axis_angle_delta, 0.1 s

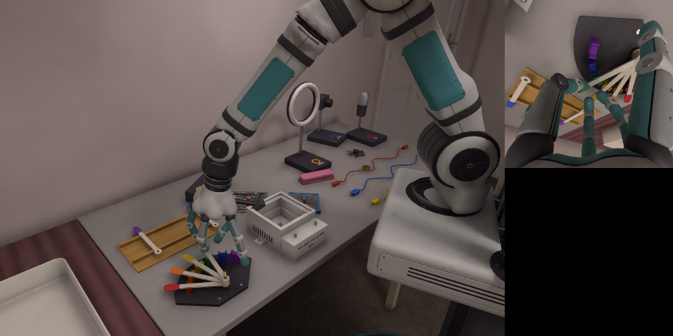R 518 201 68, 13 9 -99, 47 87 14, 23, tips 0 -19 146, 100 -32 139, 12 17 147, -11 15 146, -100 -33 139. Base. Camera 119 756 611, 41 -79 -46, -89 -46 0

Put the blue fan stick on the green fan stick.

position: 3.3 -3.4 -0.4; rotation: -0.54 0.15 0.83 7.3; gripper: 2.4; thumb: 0.0 -0.1 0.1; index: 1.1 -0.4 -0.9; middle: 0.0 0.0 0.0; ring: -0.1 0.1 0.1; little: -1.1 -0.4 -0.9
base: 0.0 0.0 0.0
